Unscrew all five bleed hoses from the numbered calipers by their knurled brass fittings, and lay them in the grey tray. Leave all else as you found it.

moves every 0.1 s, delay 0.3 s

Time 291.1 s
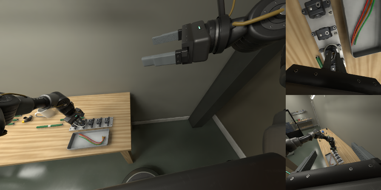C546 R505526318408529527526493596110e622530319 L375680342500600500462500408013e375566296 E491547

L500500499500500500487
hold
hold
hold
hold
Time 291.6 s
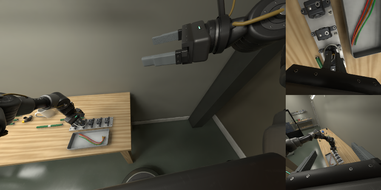C546 R505526318408529527526493596110e622530319 L375680342500600500462500408012e375567296 E491547

hold
L500500500500487500500
L500500500500473500500
L500500500500455500500
L500500500500443500500
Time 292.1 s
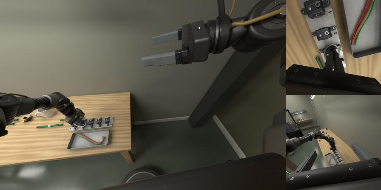C546 R505526318408529527526493596110e622530319 L375680342500600500462500407006e375567296 E491547

L500500500500435500500
L500500500500433500500
L500500500500433500500
L500500500500433500500
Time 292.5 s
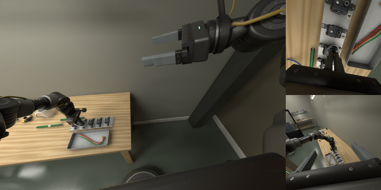C546 R505526318408529527526493596110e622530319 L375680342500600500522500402006e374570295 E491547

L499500500500433500500
L499500500500433500500
L499500500500432500500e499509495
L499500500500433500500
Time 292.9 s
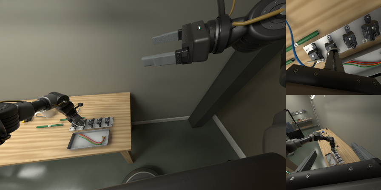C546 R505526318408529527526493596110e622530319 L375680342500600500589500455006e372575292 E491547

L499500500500433500500
L499500500500433500500
L499500500500433500500
L499500500500432500500
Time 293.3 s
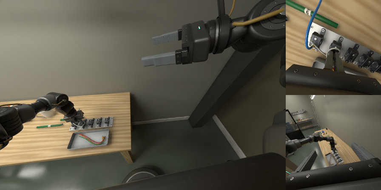C546 R505526318408529527526493596110e621530319 L375680342500600500591500540006e372579290 E491547

L499500500500433500500
L499500500500433500500
L499500500500433500500
L499500500500434500500
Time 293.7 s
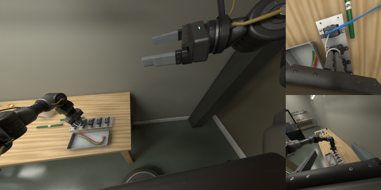C546 R505526318408529527526493596110e622530319 L375680342500600500527500596006e372584288 E491547

L499500500500433500500
L499500500500433500500
L499500500500432500500
L499500500500433500500
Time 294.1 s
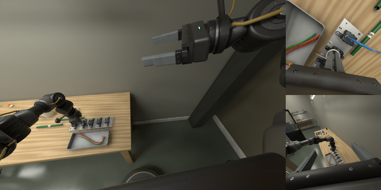C546 R505526318408529527526493596110e622530319 L375680342500600500443500582006e373588286 E491547

L499500500500433500500
L499500500500432500500e503506499
L499500500500432500500
L499500500500433500500
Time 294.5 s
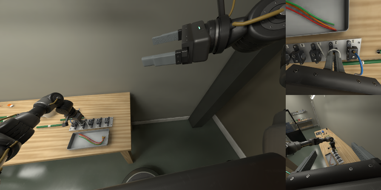C546 R505526318408529527526493596110e621530319 L375680342500600500400500509006e374592285 E491547

L499499500500433500500
L500499500500436500500
L500497500500451500500
L500496500500469500500
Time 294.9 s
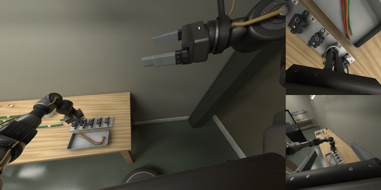C546 R505526318408529527526493596110e621530319 L375680342500600500430500428006e375595284 E491547

L500497500500485500500
hold
hold
hold
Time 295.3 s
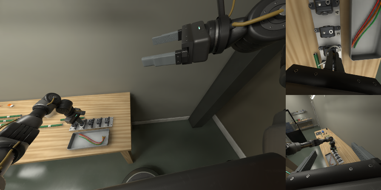C546 R505526318408529527526493596110e622530319 L375679342500600500481500402006e376597284 E491547

hold
L500498500500506500500
L500495500500515500500
L500488500500531500500e492488500
L500480501501546500500e484474502
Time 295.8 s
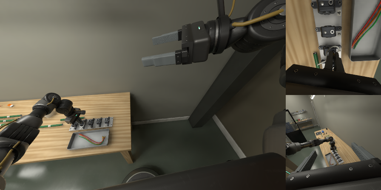C546 R505527318408529527526493596110e622530319 L375679342500600500484500401006e376597284 E491547

L500467501500556500500e479458504
L500457500500561500500e477448505
L500448499499562500500e479440505
L500445498499561500500e483437505
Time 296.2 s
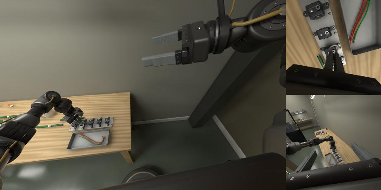C546 R505526318408529527526493596110e622530319 L375675342500600501451500413006e374593284 E491547

L500444499499562500500e488433505
L501449499499562500500e494432504
L500461497499562500500e497442503
L501471495500562500500e498459498
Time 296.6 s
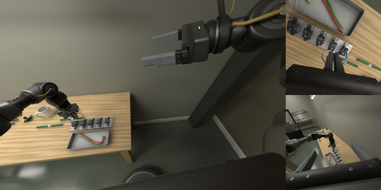C546 R505526318408529527526493596110e622530319 L375657342500600501403500475006e365572285 E491547

L501484492500561500500e495476494
L502491490501562499500e493485491
L502497487502562498500e489489486
L503500483505562497500e484495478
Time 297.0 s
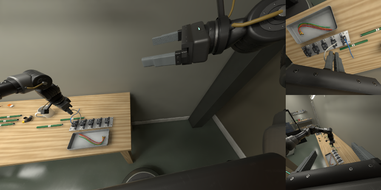C546 R505526318408529527526493596110e622530319 L375642341500600500416500554006e363550286 E491547

L504500480509561496500
L505499477513562494500
L506499475518562492500
L505500474522561492500
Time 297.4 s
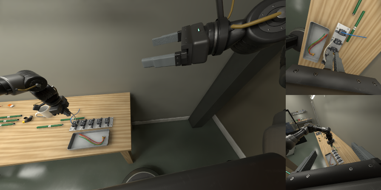C546 R505527318408529527526493596110e622531319 L376640337503600502480498598006e360546281 E491547

L505501474528560493500
L505500475532558494500
L505500478535556497500
L504499481537555501500
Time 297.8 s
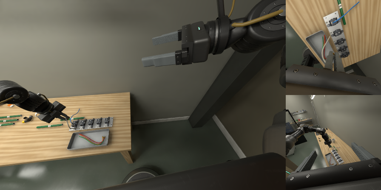C546 R505527318408529527526493596110e622531319 L378640328518597515555477580006e349548263 E491547

L504500484538553506500
L503500488538550509500
L502500491538548513500
L501500494535543516500
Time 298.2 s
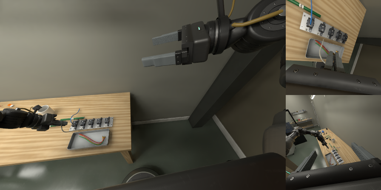C546 R505527318408529527526493596110e622531319 L381640319541585533589455506006e343553240 E491547

L500500496526532514500
L501500498516520510500
L500500499508510505500
L500500500503504502500
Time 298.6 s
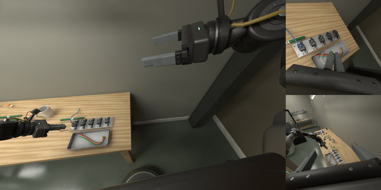C546 R505527318408529527526493596110e622530319 L381640315553574542575483436006e342556231 E491547

hold
hold
hold
hold
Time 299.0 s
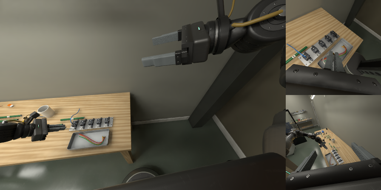C546 R505527318408529527526493596110e622530319 L381640315554572543562500422006e341556230 E491547

hold
hold
hold
hold
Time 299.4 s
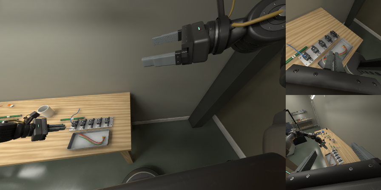C546 R505527318408529527526493596110e622530319 L381640315554572543562500422006e342556230 E491547

hold
hold
hold
hold
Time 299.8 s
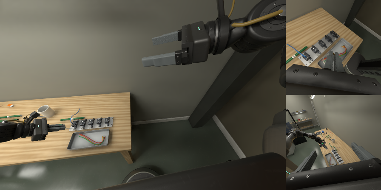C546 R505527318408529527526493596110e622530319 L381640315554572543562500422006e341556230 E491547

hold
hold
hold
L499500499
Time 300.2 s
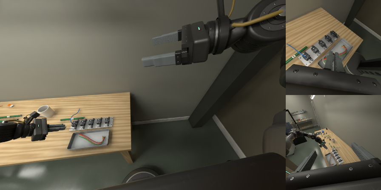C546 R505527318408529527526493596110e622530319 L381640315554572543562500422006e341556230 E491547

L496500498
L489501494
L482502491
L480506490
L483511491
L490520495
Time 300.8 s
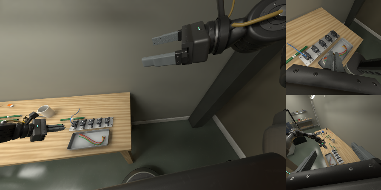C546 R505527318408529527526493596110e622530319 L380640314554572543562500422006e341556229 E491547

L499527498
L511533501
L521537503500500501500
L534539504
